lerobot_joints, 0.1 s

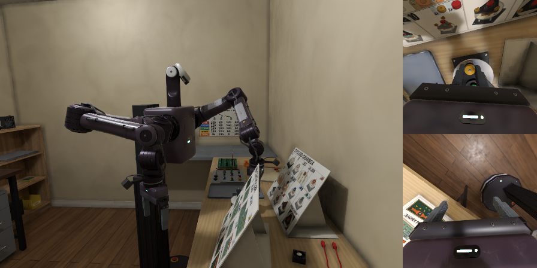R joints 70 137 -78 138 -78 8 -143, 161 -466 145, 0 0 -100, -84 55 0, 110. L joints 117 -4 -130 89 -48 27 -2, 468 -37 98, 1 0 -100, -11 -99 0, 25. Torso joints 691. Base. Camera 536 -1143 545, -28 95 -15, 96 28 -3
{"right_j1.pos": 70.5, "right_j2.pos": 137.0, "right_j3.pos": -78.0, "right_j4.pos": 138.5, "right_j5.pos": -78.1, "right_j6.pos": 8.2, "right_j7.pos": -142.9, "right_grip.pos": 100, "left_j1.pos": 117.0, "left_j2.pos": -4.2, "left_j3.pos": -130.1, "left_j4.pos": 89.5, "left_j5.pos": -47.8, "left_j6.pos": 26.8, "left_j7.pos": -1.7, "left_grip.pos": 22, "t1.pos": 690.7, "forward.pos": 0.0, "left.pos": 0.0, "turn_left.pos": 0.0}

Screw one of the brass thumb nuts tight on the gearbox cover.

{"right_j1.pos": 70.4, "right_j2.pos": 137.0, "right_j3.pos": -77.7, "right_j4.pos": 138.5, "right_j5.pos": -78.3, "right_j6.pos": 8.4, "right_j7.pos": -142.8, "right_grip.pos": 100, "left_j1.pos": 117.6, "left_j2.pos": -4.4, "left_j3.pos": -130.7, "left_j4.pos": 89.6, "left_j5.pos": -46.8, "left_j6.pos": 27.4, "left_j7.pos": -29.3, "left_grip.pos": 0, "t1.pos": 689.7, "forward.pos": 0.0, "left.pos": 0.0, "turn_left.pos": 0.0}
